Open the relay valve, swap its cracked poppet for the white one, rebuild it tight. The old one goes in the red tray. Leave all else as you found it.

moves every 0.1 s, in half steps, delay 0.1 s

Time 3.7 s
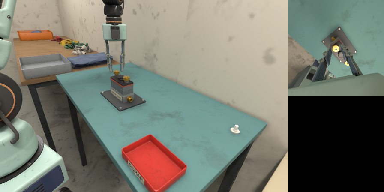C528 R469557425500600500597500526038e440454350

hold
hold
hold
R500500500500492500479
R500500500500478500500
R500500500500442500500
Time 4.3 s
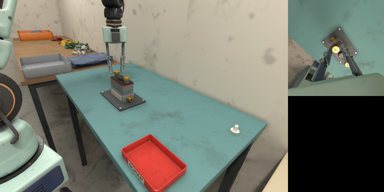C528 R469558425500600500595500530036e440454350

R500500500500408500500
R500500500500394500500
R500500500500388500500
R500500500500390500500
R500500500500390500500
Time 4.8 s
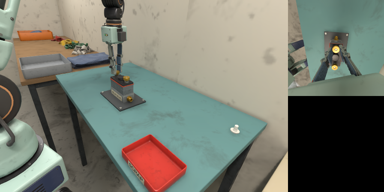C528 R469558425500600500536500593025e444454348

R500500500500390500500e523502492
R500500500500390500500
R500500500500392500500
R502500499500390500500
R502500499500390500500
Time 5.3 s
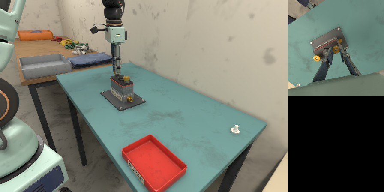C528 R469558425500600500430500572025e450455346

R502500499500390500500
R502500499500390500500
R502500499500390500500
R502500499500390500500
R502500499500390500500
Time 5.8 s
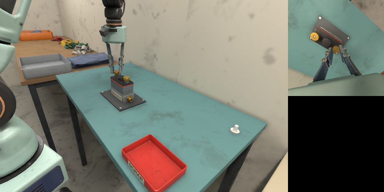C528 R469558425500600500403500475025e455456345

R502500499500392500500e529508491
R502500499500392500500
R502500499500390500500
R504500498500390500500
R504500498500390500500
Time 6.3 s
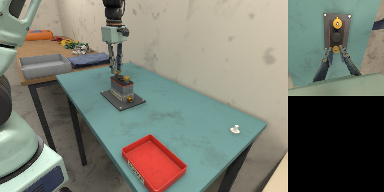C528 R469558425500600500473500404025e462458343

R504500498500392500500
R504500498500390500500
R504500498500390500500e536516492
R504500498502390499500
R504500498500398500500
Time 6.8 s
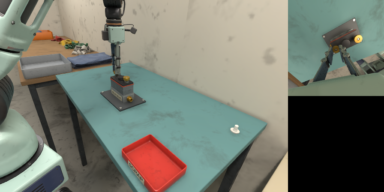C528 R469558425501600500570500428025e471462341

R504500498500438500500
R504500498500478500500
R504500498500496500500
hold
hold
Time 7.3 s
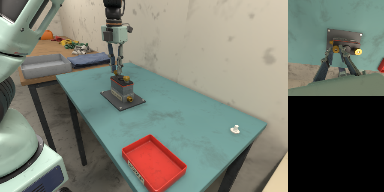C528 R469557425501600500587499451025e473464341

R500500500500500500500
hold
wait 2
R502500499500510500510
R504500498500524500500
R504500498500558500500
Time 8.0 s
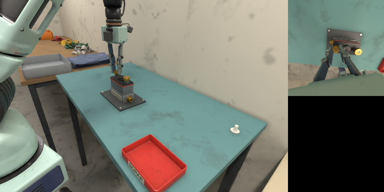C528 R469557425501600500585499447028e472463341

R500500500500592500500
R497500499500608500500
R498500501500610500500
R500500500500610500500
R500500500500608500500
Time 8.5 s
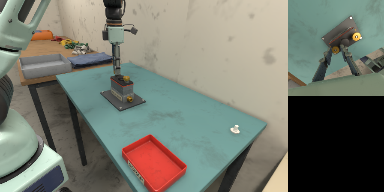C528 R469558425500600500511500401035e464459343

R500500500500610500500
R500500500500610500500
R500500500500610500500
R499500498500608500500
R498500501500610500500e482496505
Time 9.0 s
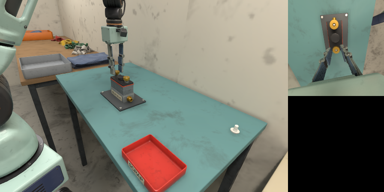C528 R469558424500600500420500440035e456456344

R498502501500610500500
R500502500500610500500
R499500498500610500500
R500500500500610500500
R500500500498610501500
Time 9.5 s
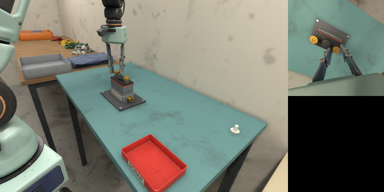C528 R469558424500600500413500549035e450455346

R500500500500610500500
R500500500500608500500
R500500500500610500500
R500500500500610500500
R500500500500610500500
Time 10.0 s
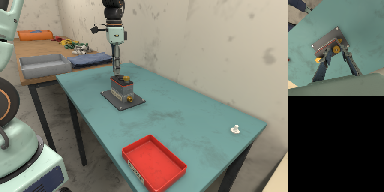C528 R469558424500600500488500599035e445454348

R500500500500610500500
R500500500500610500500e490498503
R500500500500608500500
R500502500500608500500
R498502501500600500500
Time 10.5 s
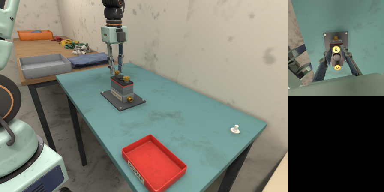C528 R469558424499600500580500560035e441454349

R500500500500564500500
hold
hold
hold
R500500500500492500486
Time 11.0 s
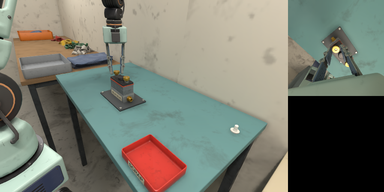C528 R469558424499600500597500526035e440454350

R500500500500478500500
R500500500500442500500
R500500500500408500500
R500500500500392500500
R499500498500390500500
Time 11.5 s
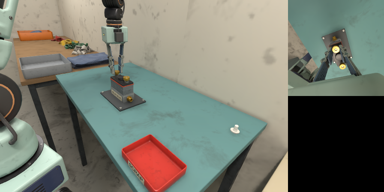C528 R469558424500600500571500570026e443454349

R497500499500390500494
R497500499500390500500
R499500498500390500500
R499500498500390500500
R499498498500390500500e522502490
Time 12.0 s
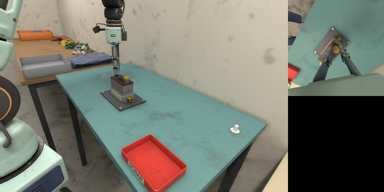C528 R469558425500600500475500597025e447454347

R499498498500390500500
R499498498500388500500
R499498498500388500500
R501498497500390500500
R501498497500390500500
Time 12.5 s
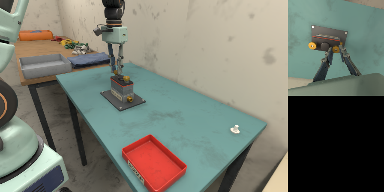C528 R469558425500600500404500527025e452455345

R501498497500390500500
R501498497500392500500
R501498497500392500500
R501498497500390500500e529508491
R501498497500390500500
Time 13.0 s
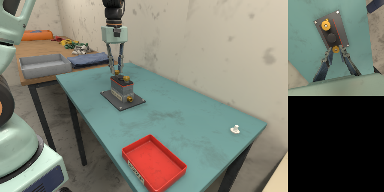C528 R469558425500600500436500423025e459457344

R501496497500390500500
R501496497500390500500
R501496497502388499500
R502496499502390499500
R502496499500392500500e536516492
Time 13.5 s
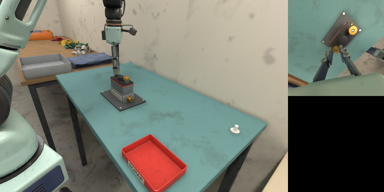C528 R469558425500600500525500403025e466460342

R502496499500390500500
R502496499500398500500
R502496499500436500500
R502496499500478500500
hold
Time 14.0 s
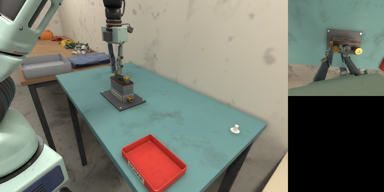C528 R469558425501600500587500450025e473463341

hold
R500500500500500500500
hold
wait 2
R500498500500510500510
R502496499500524500500
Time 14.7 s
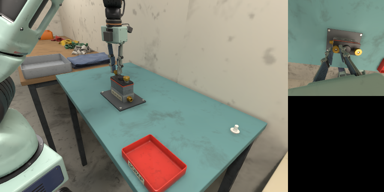C528 R469558425501600500587499451025e473463341

R502496499500558500500
R500500500500592500500
R498500501500608500500
R498500501500610500500
R500500500500608500500
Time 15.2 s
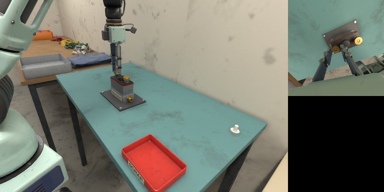C528 R469557425500600500532500405035e465459342

R500500500500610500500
R500500500500610500500
R500500500500610500500
R500500500500608500500
R500500500500610500500
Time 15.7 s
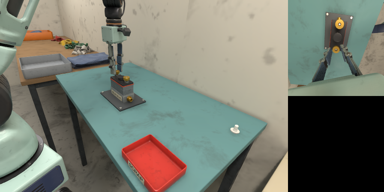C528 R469557425500600500434500425035e457456344

R500500500500610500500e484496504
R500500500500608500500
R500500500500610500500
R500498500500608500500
R500500500500608500500
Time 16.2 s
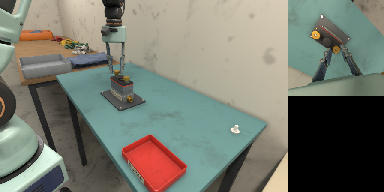C528 R469557425500600500404500529035e451455346

R500500500500610500500
R500500500500610500500
R500500500500608500500
R500500500500610500500
R500500500500610500500
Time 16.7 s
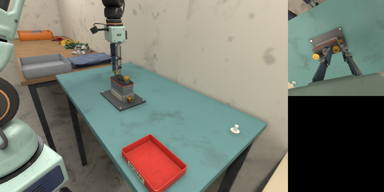C528 R469557425500600500467500594035e446454347

R500500500500612500500
R500500500500612500500
R500500500500610500500
R500500500500608500500e492498502
R500500500500608500500
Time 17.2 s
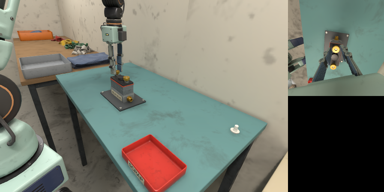C528 R469557425500600500573500569035e442454349

R502500499500604500500
R498500501500564500500
hold
hold
hold
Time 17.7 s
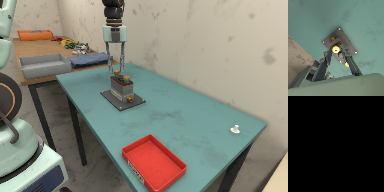C528 R469557425500600500597500526036e440454350

R500500500500492500486
R500500500500478500500
R500500500500442500500
R500500500500408500500
R500500500500394500500
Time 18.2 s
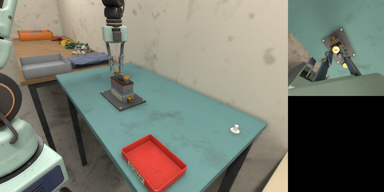C528 R469557425500600500584500554026e442454349

R500500500500390500500
R500500500500390500494
R500500500500390500500
R500500500500390500500
R500500500501390502500
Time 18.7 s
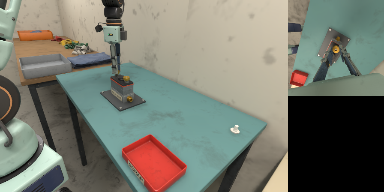C528 R469557425500600500495500600026e446454348

R500500500501390502500
R500500500500390500500
R500500500500390500500
R500500500500390500500e525504491
R500500500500390500500
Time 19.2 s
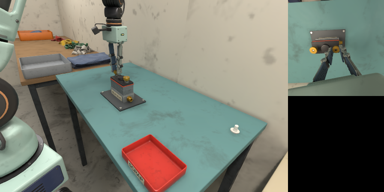C528 R469557425500600500411500546026e451455346

R502500499500390500500
R500500500500390500500
R500500500500390500500
R500500500500390500500
R500500500500390500500
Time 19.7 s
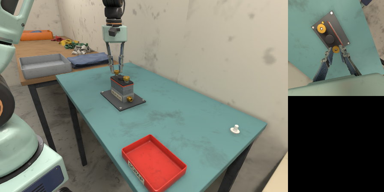C528 R469557425500600500415500447025e457456344

R500500500500390500500
R500500500500392500500
R500500500500390500500e531512490
R500500500500390500500
R500500500500390500500
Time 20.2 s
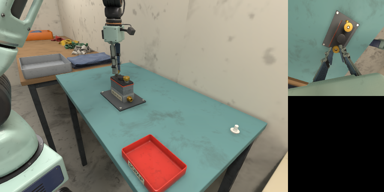C528 R469557425501600500504500400025e464459343

R500500500500390500500
R500500500500390500500
R500500500500400500500
R500500500501438502500
hold
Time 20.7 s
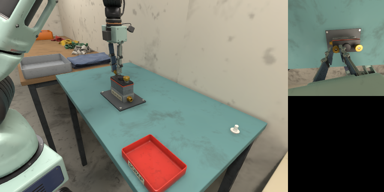C528 R469557425501600500586500449025e472463341

R500500500500496500500
hold
R500500500500502500510
R500500500500510500500
R500500500500522500500
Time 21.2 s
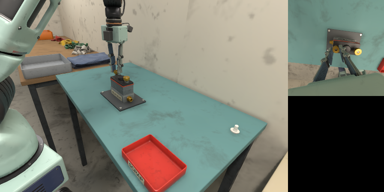C528 R469557425501600500586499449029e471463341

R500500500500556500500
R500500500500592500500
R497500499500606500500
R499500498500608500500e475486504
R502500499500610500500
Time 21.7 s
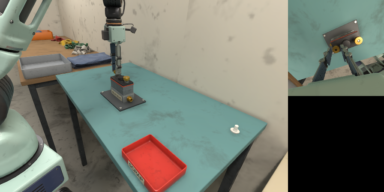C528 R469557425500600500532500405035e465459342

R502500499500612500500
R498500501500610500500
R498500501500610500500
R500500500500612500500
R500500500500608500500
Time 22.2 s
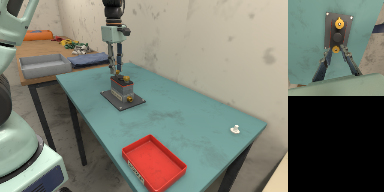C528 R469557425500600500434500425035e457456344

R500500500500608500500
R500500500500610500500
R500498500500610500500
R500498500500608500500
R500500500500610500500
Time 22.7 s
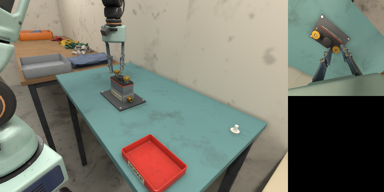C528 R469557425500600500402500519036e451455346

R500502500500612500500
R502500499500610500500e490500503
R502500499500610500500
R502500499500610500500
R498500501501610502500
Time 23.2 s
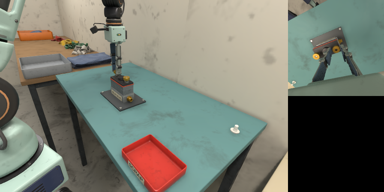C528 R469557425500600500467500594035e446454347

R500500500500610500500
R500500500500612500500
R498500501500610500500
R500500500500610500500
R502500499500610500500
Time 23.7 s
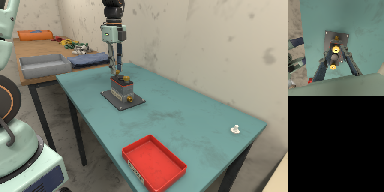C528 R469557425500600500565500576035e442454349

R500500500500602500500
R500500500500562500500
R500500500500522500500
hold
hold
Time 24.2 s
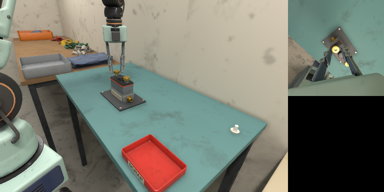C528 R469557425499600500597500526036e440454350

R500500500500492500486
R500500500500476500500
R500500500500442500500
R500500500500408500500
R500500500500392500500
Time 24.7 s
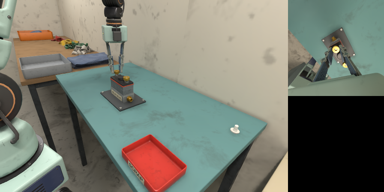C528 R469557425500600500584500554026e441454349

R500500500500390500495
R500500500500390500500
R500500500500390500500e523500492
R500500500500390500500
R500500500500390500500
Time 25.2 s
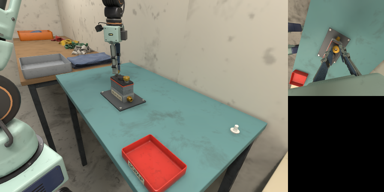C528 R469557425500600500495500600025e446454348

R500500500500390500500
R500500500500390500500
R500500500500392500500
R499500498500390500500
R499500498500390500500
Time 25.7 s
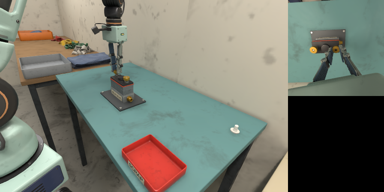C528 R469557425500600500411500546025e451455346

R499500498500390500500
R502500499500390500500
R502500499500392500500
R502500499500390500500e529508491
R502500499500390500500
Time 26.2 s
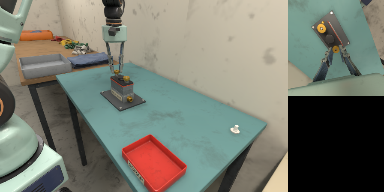C528 R469557425501600500415501447025e457456344

R502500499500390500500
R502500499500390500500
R502500499500390500500
R502500499500390500500
R500500500500390500500
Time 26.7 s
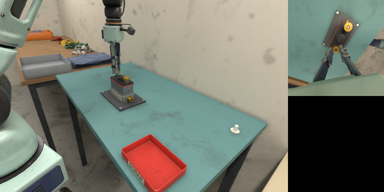C528 R469557425500600500503500400025e464459342

R500500500500388500500
R500500500500388500500
R500500500500398500500e537520494
R500500500500438500500
R500500500500478500500
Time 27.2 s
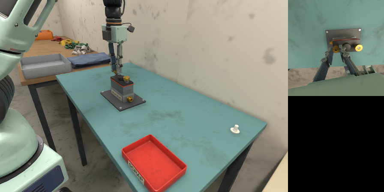C528 R469557425501600500585500447025e472463341

hold
hold
R500500500500510500510
R500500500500524500500
R500500500500558500500
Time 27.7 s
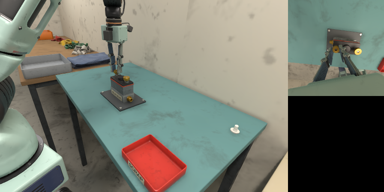C528 R469557425500600500583500444025e471462341

R500500500500592500500
R500500500500606500500
R500500500500610500500
R500500500500608500500
R500500500500610500500
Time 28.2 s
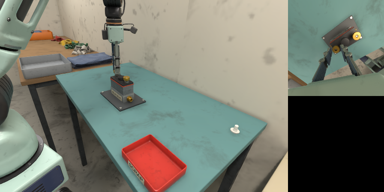C528 R469557425500600500512500401036e463458343

R500500500500610500500
R500500500500610500500
R500500500500610500500
R500500500500610500500
R500500500500608500500
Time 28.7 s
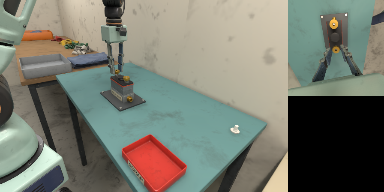C528 R469557425500600500420501441035e455456344

R500500500498608501500
R500500500500610500500e487498505
R500500500500612500500
R500500500500610500500
R500500500500608500500
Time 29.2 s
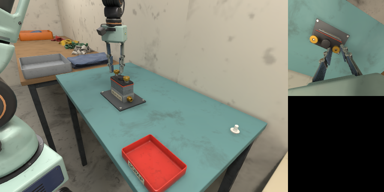C528 R469557425500600500408500540036e450455346

R500500500500608500500
R500498500500610500500
R500498500500610500500
R500500500500610500500
R500502500500610500500
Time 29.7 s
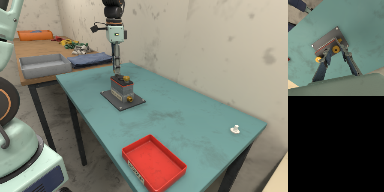C528 R469557425500600500498500600035e445454348

R500500500500610500500
R500500500500610500500
R500500500500610500500
R500500500500610500500
R500500500500602500500e492500502
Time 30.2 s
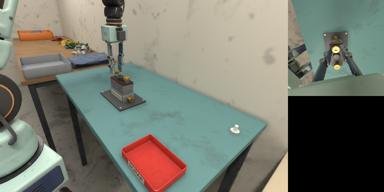C528 R469557425500600500580500561035e440454349

R500500500500564500500
hold
hold
hold
R500500500500492500486
